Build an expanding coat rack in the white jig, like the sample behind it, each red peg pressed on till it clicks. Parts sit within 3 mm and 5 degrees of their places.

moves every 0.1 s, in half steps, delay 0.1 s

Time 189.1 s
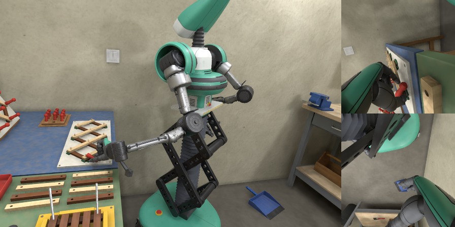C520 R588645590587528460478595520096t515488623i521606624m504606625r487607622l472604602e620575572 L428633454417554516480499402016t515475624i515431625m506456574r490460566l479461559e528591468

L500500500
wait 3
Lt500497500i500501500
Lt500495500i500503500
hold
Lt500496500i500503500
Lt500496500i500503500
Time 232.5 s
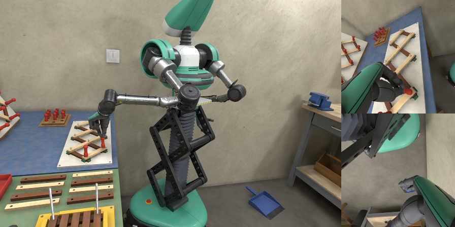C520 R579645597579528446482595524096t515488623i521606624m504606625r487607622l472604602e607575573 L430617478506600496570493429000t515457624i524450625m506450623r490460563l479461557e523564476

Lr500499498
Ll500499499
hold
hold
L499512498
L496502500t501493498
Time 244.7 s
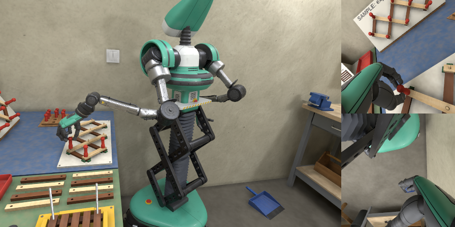C520 R579645597579528446482595524096t515488623i521606624m504606625r487607622l472604602e607575573 L396618468499600505596500527020t514471624i524436625m506436625r490458559l478460553e502585482

L498480501t501496500
Lt500496500i500505500
L500500500t500497500i500505500m500504500
Lt500497500i500505500m500504500
Lt500497501i500506500
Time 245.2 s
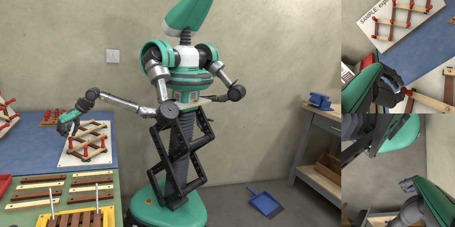C520 R579645597579528446482595524096t515488623i521606624m504606625r487607622l472604602e607575573 L396614469499600505596500526008t515466624i524442626m506442625r490460566l478461560e502585481

Lt500496500i500506499m500504500
Lt500496500m500504500
Lt500494500i500503500m500504501
Lm500504500
L500504500t500499500i499500500m500501500
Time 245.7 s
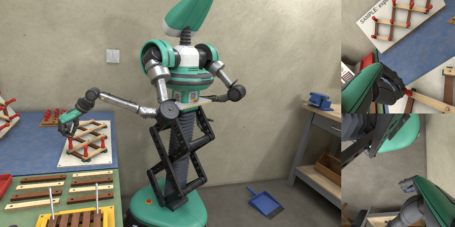C520 R579645597579528446482595524096t515488623i521606624m504606625r487607622l472604602e607575573 L396614469499600505596500526000t515460625i524449626m506447626r490460566l478461560e502585481

L500510500t500493497i499504498m500504498r500500499l500500499
L500516500t501488495i498506497m500506497r500500497l500500497
L500520500t502482493i498509497m499508497l501500497
L500524500t501490497i499505499m500503499r500500497
L500528500t501493498i499504499m500501500r500500497l501499498
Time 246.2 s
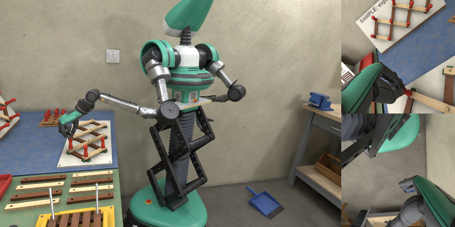C520 R579645597579528446482595524096t515488623i521606624m504606625r487607622l472604602e607575573 L396616469498600504596501526000t515458624i523451625m506452623r490460564l479460557e502585482

L500528500l500500498
Lr500499498l500499498
Ll500500499
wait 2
L500514500
L500504500
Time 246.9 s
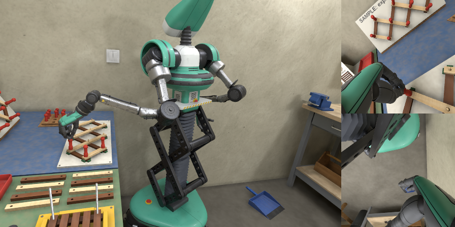C520 R579645597579528446482595524096t515488623i521606624m504606625r487607622l472604602e607575573 L396617469498600504596501526000t515458624i523450625m506452623r490459561l479460555e502586482

L493494508501502497500t500496498i500501499m500499501r500500501l500500501
L480482523500506500500t500504500i501493501m500491502r500500502l500501502
L460480546498512501500t500513500i501486501m501484501r500500504l500501504
L440488569498520501500t500515501i501486500m500484501r500500505
L424498583500524500500i500488499r500500502
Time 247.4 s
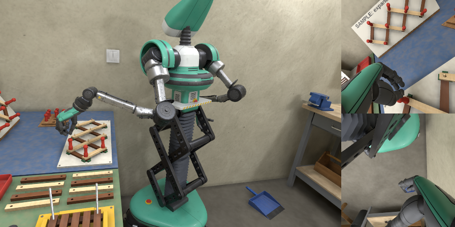C520 R579645597579528446482595524096t515488623i521606624m504606625r487607622l472604602e607575573 L388614477499600504598500518014t515468624i524439626m507438625r490460564l478461558e495586480

L420504587500524500500t500506500r500500502l501500501
L421504589498524501500m500498500
L421504589498526501500
L421502589498526501500
L421502589498526501500
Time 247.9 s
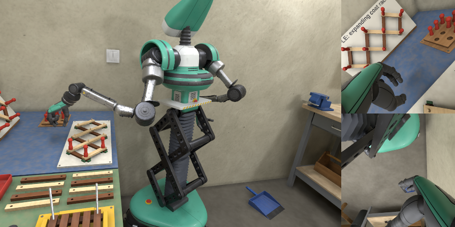C520 R579645597579528446482595524096t515488623i521606624m504606625r487607622l472604602e607575573 L368615500501600503600499496026t515474624i524433625m506433625r490460566l479461559e472587479

L421502589499524503500
L421504589499524503500
L420504592501526502500
L420504592500526500500
L421504591500526500500
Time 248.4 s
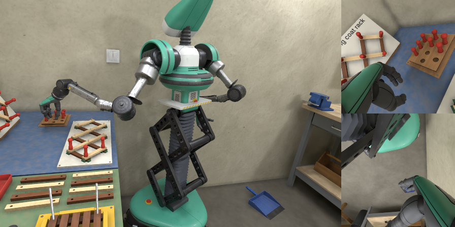C520 R579645597579528446482595524096t515488623i521606624m504606625r487607622l472604602e607575573 L348617523501600501596499474026t515474624i524433625m506432625r490460566l479461559e447583485

L421504589499524503500
L422502588499524503500
L426502586501524502500
L436504575501520502500
L452506556501516502500
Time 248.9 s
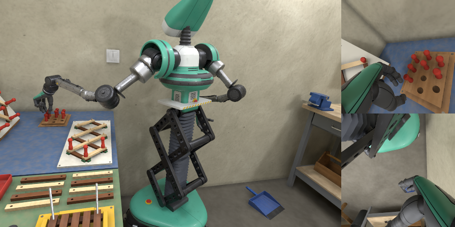C520 R578645597579528446482595524096t515488623i521606624m504606625r487607622l472604602e607575573 L329618544502600499589498455026t515474624i524433625m506432625r490460566l479461559e426575501

L471508536501510502500
L489508519
hold
hold
L500500500
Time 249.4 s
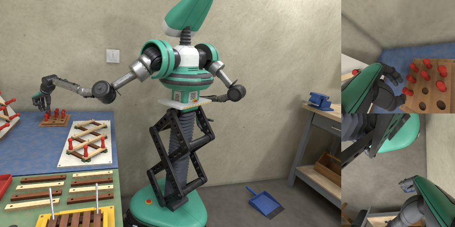C520 R579645597579528446482595524096t515488623i521606624m504606625r487607622l472604602e607575573 L325619548501600499587498451026t515474624i524433625m506432625r490460566l479461559e423574507

hold
hold
L502510499501500502500
L504526498
L504534498501500502500
L502532499
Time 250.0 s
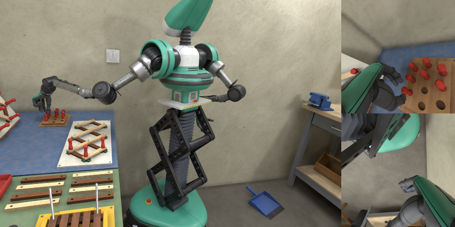C520 R579645597579528446482595524096t515488623i521606624m504606625r487607622l472604602e607575573 L325623548501600500587500451026t515474624i524433625m506432625r490460566l479461559e424576507

L502522499
hold
hold
Lt500499500i499499500m500501500
Lt500495500i499504500m500505500
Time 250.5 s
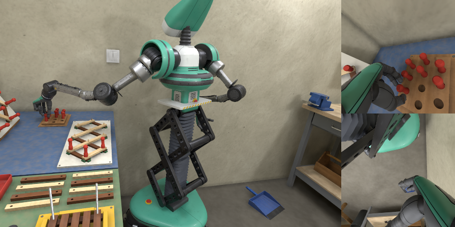C520 R579645597579528446482595524096t515488623i521606624m504606625r487607622l472604602e607575573 L326627548500600500587500451026t515474624i524433625m506433625r490460566l479461559e425576507

hold
Lt500495500m500505500
Lt500496500i500504500m500505500
Lt500496500m500505500
Lt500501500i500504501m500501500
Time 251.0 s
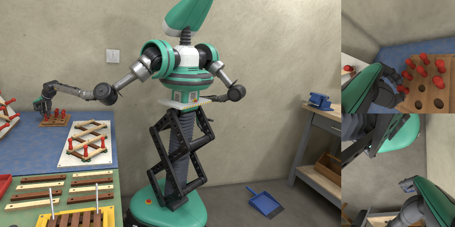C520 R579645597579528446482595524096t515488623i521606624m504606625r487607622l472604602e607575573 L326626548500600500587500451015t516468625i523438625m506439626r490460566l479461559e425576507

Lt500499499i501500500m500502499
Lt500493498i500502499m500504498r500500499
Lt501486496i499504498m499507497r500500497l500500498
Lt501483495i499506498m499508497
L500496500r500500497l501500497
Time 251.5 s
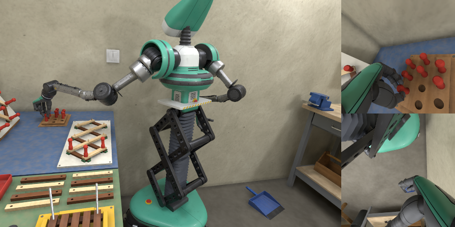C520 R579645597579528446482595524096t515488623i521606624m504606625r487607622l472604602e607575573 L325626548500600500587500451012t516467624i524439625m506440625r490460564l479461558e425576507

L500490500i499507498r500500497
L500476500l501500498
L500464500r500500497l500500498
L500452500t500491497i499504498m500506497r500500497l500500498
L500444500l500500498
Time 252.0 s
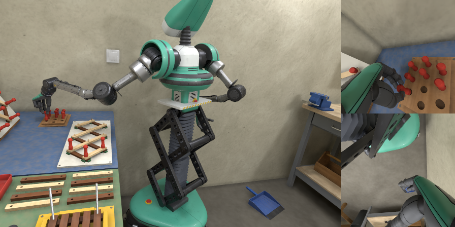C520 R579645597579528446482595524096t515488623i521606624m504606625r487607622l472604602e607575573 L325620548500600500587500451012t516466624i524439625m506440625r491460560l479461554e424575506

L500454500r500499497l500499498
Lt500490497i499504499m500505498l500499498
hold
Lr499499498l500499499
hold
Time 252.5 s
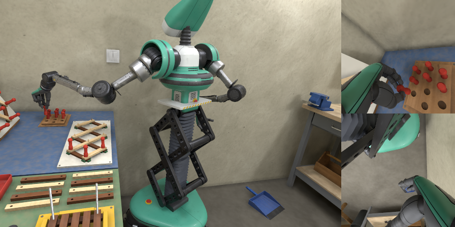C520 R579645597579528446482595524096t515488623i521606624m504606625r487607622l472604602e607575573 L325614548500600500587500451012t516467624i523439625m506440625r490459557l479460552e424574505

L510494493
L525484483
L548482466r500498499l500499499
L571490449t500489497i500505499m500506498
L586498439t500487496i499506498
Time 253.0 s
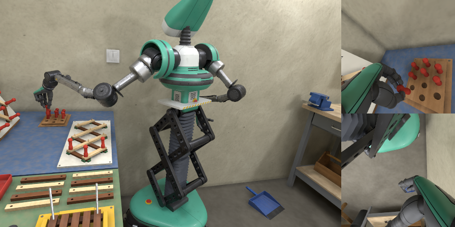C520 R578645597579528446482595524096t515488623i521606624m504606625r487607622l472604602e607575573 L334612542500600500587500451012t516467624i523439625m506440625r490457556l478458551e431576494

L592500436t500486496m500507497
L593502436499502498500i499507498m500508497
L595502435t501486495m500508496
L595502435
L594502433498500496500
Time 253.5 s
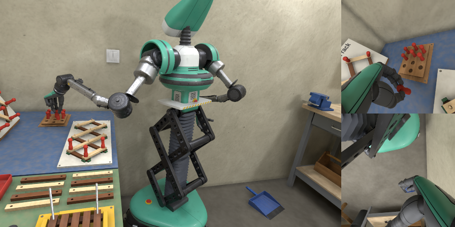C520 R579645597579528446482595524096t515488623i521606624m504606625r487607622l472604602e607575573 L358611525499600500587501450012t515466624i524439625m507440625r490457555l478458551e454582479

L594502433
L595500435
L595502435
L595502435
L594502433498500496500
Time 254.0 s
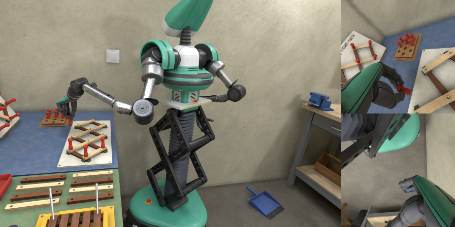C520 R579645597579528446482595524096t515488623i521606624m504606625r487607622l472604602e607575573 L382611508500600499587500450012t515466624i524439625m507440625r490457555l478458551e481583474

L594502433
L593502436
L590504437
L573510449
L552518464
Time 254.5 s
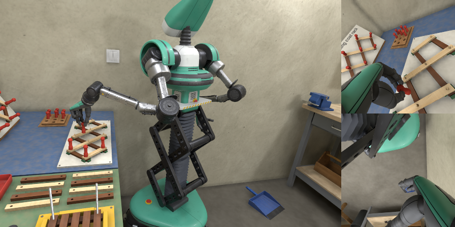C520 R579645597579528446482595524096t515488623i521606624m504606625r487607622l472604602e607575573 L405612493501600499587499450012t515466624i524439625m507440625r490457555l478458551e506579477

L528520480499502498500
L512514492
L502508499
hold
hold
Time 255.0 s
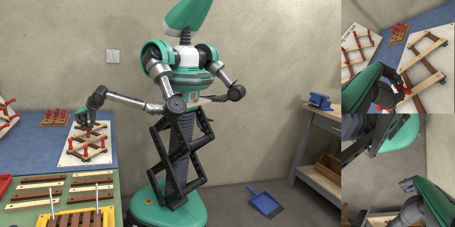C520 R579645597579528446482595524096t515488623i521606624m504606625r487607622l472604602e607575573 L408615490501600498586498449012t515466624i524439625m507440625r490457555l478458551e510578478

L500500500
L500502500503498501500
L501504497504498503500
L501508497
L500512500
L500514500
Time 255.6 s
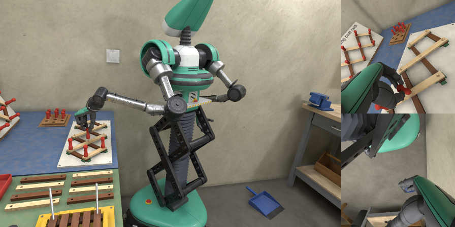C520 R579645597579528446482595524096t515488623i521606624m504606625r487607622l472604602e607575573 L408617490500600500587500450012t515466624i524439625m507440625r490457555l478458551e510579479

L500512500
L500512500
L500512500
hold
L500506500
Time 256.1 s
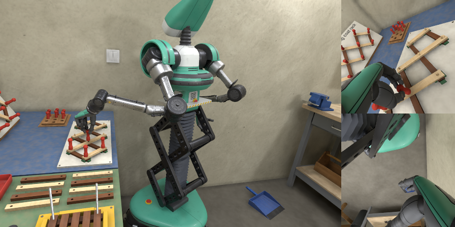C520 R579645597579528446482595524096t515488623i521606624m504606625r487607622l472604602e607575573 L408619490500600500587500450012t515466624i524439625m507440625r490457555l478458551e510579480

L500504500t502486496
hold
L500500500
hold
hold
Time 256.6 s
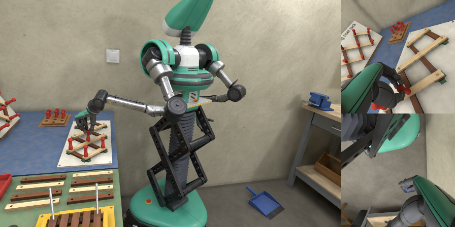C520 R579645597579528446482595524096t515488623i521606624m504606625r487607622l472604602e607575573 L408619490500600500587500450012t516467624i524439625m507440625r490457555l478458551e511579480

hold
L500500500
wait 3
Lm499507498
Lt501493498i499503499m500503499
Lt500501500i500499500m500500499
Lm500499500
Lt500502500i500498500m500498500
Lt500502500i500498500m500498500
Li500498500m500498500
hold
Lt500501500m500498500r500502504l500502503
L498486501
L499466503t499500500m500501500r500502507l501502506
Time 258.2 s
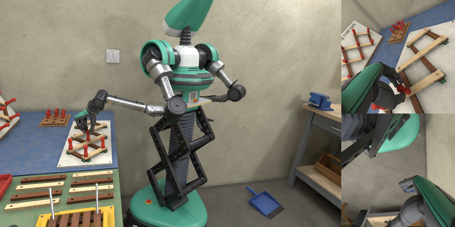C520 R579645597579528446482595524096t515488623i521606624m504606625r487607622l472604602e607575573 L408619490500600500587500450019t516470624i524436625m507436625r490458557l478459552e510579480

L499466503t499496500i500504500m500505500r500501508l501501507
L501482502
Lt500496500i500504500m500505500
Lt500496500i500505500m500505500
Lm500505500
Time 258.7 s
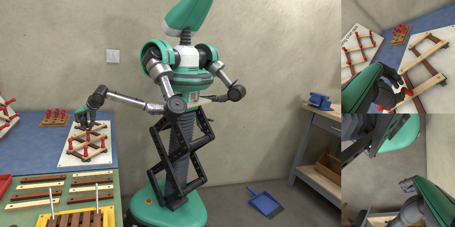C520 R579645597579528446482595524096t515488623i521606624m504606625r487607622l472604602e607575573 L408614490500600500587500450011t515466624i524440625m507441625r490459566l479461560e510578478

Lt500496500i500505500m500505500
Lt500496500i500505500m500505500
Lt500496500i500505500m500504500
Lt500496500i500505500
Lt500496500
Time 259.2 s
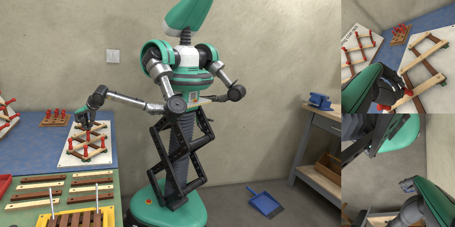C520 R579645597579528446482595524096t515488623i521606624m504606625r487607622l472604602e607575573 L408614490500600500587500450000t515461624i524447626m507449625r490459566l479461560e510578478

L500504500t500499499i499501499m499502499
L500512500t500493497i498504498m499504498r500500498l500500499
L500516500t501487495i498507497m499507496r500500497l500500497
L500518500t501488496i499506498m500505497l501500497
L500522500t501493499i500503500m500503500r500500497
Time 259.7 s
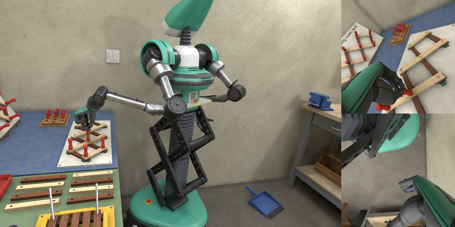C520 R579645597579528446482595524096t515488623i521606624m504606625r487607622l472604602e607575573 L408616490500600500587500450000t515459624i523451625m506451624r490459564l479461558e510579479

L500528500t501494498r500500497l501499498
L500526500l500500498
Lr500499498l500499498
L501522497
Lt501493498i499502499
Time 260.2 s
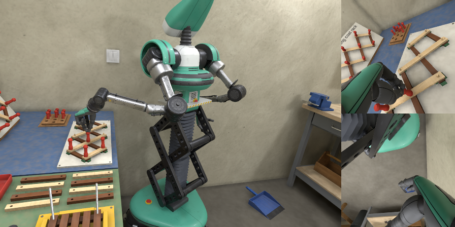C520 R579645597579528446482595524096t515488623i521606624m504606625r487607622l472604602e607575573 L408617490499600499586501450000t515459624i524451625m506453623r490459560l479459554e510579479

Ll500500501
L501514497
L501504497r500500501
L490492503502498499500t501496499i500500499m500499501
L473482508t500504500i500492500m500491501r500500502l500500502
L446480521502496499500t500512500i500486500m500484501r500500503
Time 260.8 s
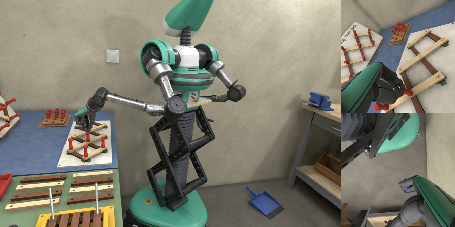C520 R578645597579528446482595524096t515488623i521606624m504606625r487607622l472604602e607575573 L407616491500600500587500451000t515459624i524450625m506451625r490459561l479460556e508579478

L420488532502494499500t500515501m500482501
L403498542500492500500i500488500l500500502
L397502549500492500500t500506500m500494500r500500502
L400504559500492500500
L403504566500492500500r500501501l500501501
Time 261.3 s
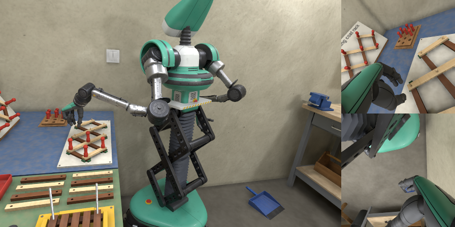C520 R578645597579528446482595524096t515488623i521606624m504606625r487607622l472604602e607575573 L385615500501600501590499456025t515473625i524433625m506433626r490459565l478460559e483584475

L409502574499490503500r500501501
L416502580499490503500
L421504584501490502500l501501500
L423504590501492502500
L429504594501492502500
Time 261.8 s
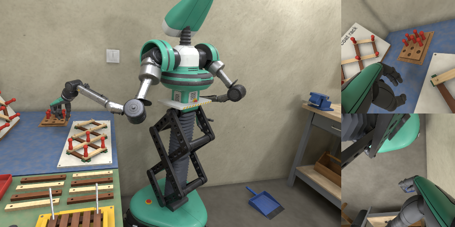C520 R579645597579528446482595524096t515488623i521606624m504606625r487607622l472604602e607575573 L363616520501600501593499463026t515474624i524432625m506432625r490460566l479461559e459585481

L436504597500490500500
L442504601500490500500
L449502606501492502500
L459502608501492502500
L468502609501492502500
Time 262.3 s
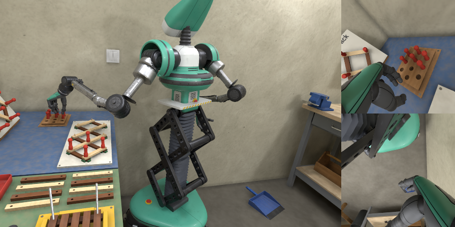C520 R578645597579528446482595524096t515488623i521606624m504606625r487607622l472604602e607575573 L348617545501600501596499471026t515474624i524432625m506432625r490460566l479461559e440585496

L476504593501494502500
L483508572501496502500
L492510544
L498508519
hold
